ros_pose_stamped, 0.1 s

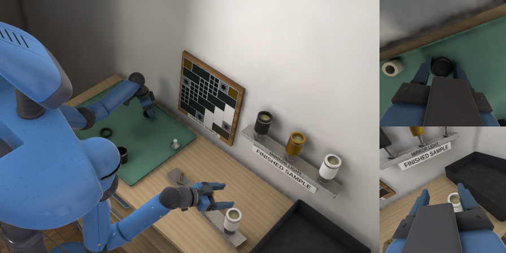R 468 -427 232, 83 -45 -32, -48 -88 0, 72. L 714 221 20, 26 -15 -96, -51 -86 0, 57. Base. Camera -364 -881 1573, 54 42 -73, 68 -73 8
right_pose: {position: {x: 0.4678, y: -0.4273, z: 0.2321}, orientation: {x: 0.786, y: -0.201, z: 0.567, w: 0.144}}
right_gripper: {position: 0.0721}
left_pose: {position: {x: 0.7140, y: 0.2209, z: 0.0203}, orientation: {x: 0.954, y: -0.259, z: 0.145, w: 0.039}}
left_gripper: {position: 0.0565}
base: {forward: 0.0000, left: 0.0000, turn_left: 0.000}

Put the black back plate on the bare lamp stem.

right_pose: {position: {x: 0.4677, y: -0.4274, z: 0.2322}, orientation: {x: 0.786, y: -0.201, z: 0.567, w: 0.144}}
left_pose: {position: {x: 0.7139, y: 0.2199, z: 0.0269}, orientation: {x: 0.954, y: -0.259, z: 0.145, w: 0.039}}
left_gripper: {position: 0.0424}
base: {forward: 0.0000, left: 0.0001, turn_left: 0.000}
